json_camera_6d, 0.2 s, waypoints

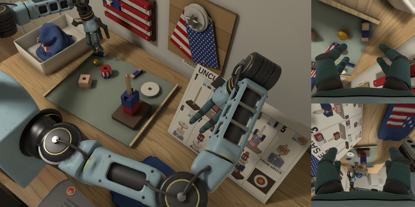R 156 17 787, -30 38 88, -61 64 -48, 112, tips 19 -66 131, 19 66 131, -19 66 131, -19 -66 131. L -249 -279 1267, 27 64 72, 23 -77 59, 70, tips 19 43 131, 19 -44 131, -19 -43 131, -19 43 131. Base. Camera 935, -1 -61 -80
{"right": {"position": [0.156, 0.017, 0.787], "rotation": [0.739, 0.672, -0.042, -0.605, 0.636, -0.479], "gripper": 0.112, "thumb": [0.019, -0.066, 0.131], "index": [0.019, 0.066, 0.131], "middle": [-0.019, 0.066, 0.131], "ring": [-0.019, -0.066, 0.131]}, "left": {"position": [-0.249, -0.279, 1.267], "rotation": [-0.936, -0.009, 0.352, 0.230, -0.770, 0.595], "gripper": 0.070, "thumb": [0.019, 0.043, 0.131], "index": [0.019, -0.044, 0.131], "middle": [-0.019, -0.043, 0.131], "ring": [-0.019, 0.043, 0.131]}, "base": [0.000, 0.000, 0.000]}

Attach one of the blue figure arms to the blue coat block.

{"right": {"position": [0.156, 0.017, 0.787], "rotation": [0.739, 0.672, -0.041, -0.605, 0.636, -0.480], "gripper": 0.112, "thumb": [0.019, -0.066, 0.131], "index": [0.019, 0.066, 0.131], "middle": [-0.019, 0.066, 0.131], "ring": [-0.019, -0.066, 0.131]}, "left": {"position": [-0.251, -0.282, 1.274], "rotation": [-0.939, -0.007, 0.345, 0.223, -0.775, 0.591], "gripper": 0.070, "thumb": [0.019, 0.043, 0.131], "index": [0.019, -0.043, 0.131], "middle": [-0.019, -0.044, 0.131], "ring": [-0.019, 0.044, 0.131]}, "base": [0.000, 0.000, 0.000]}
